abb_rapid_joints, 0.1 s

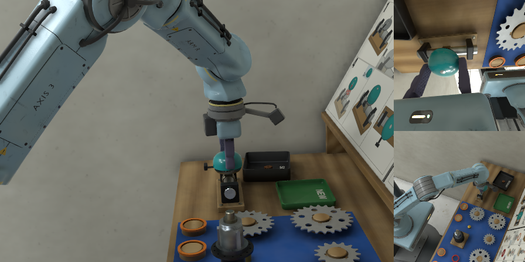R joints -18 38 35 93 -43 66 -143, 469 352 84, 0 0 -100, 11 -99 0, 56. Torso joints 437. Camera 440 -597 440, -3 96 -29, 100 0 -8
MoveAbsJ [-17.8,38.3,35.0,93.2,-42.9,66.3,-143.4], vmax, fine, tool0;
g_MoveTo 56.2;
Set_torso [436.9];

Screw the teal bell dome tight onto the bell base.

MoveAbsJ [-18.4,37.8,34.1,93.7,-42.1,65.8,-139.3], vmax, fine, tool0;
g_MoveTo 47.0;
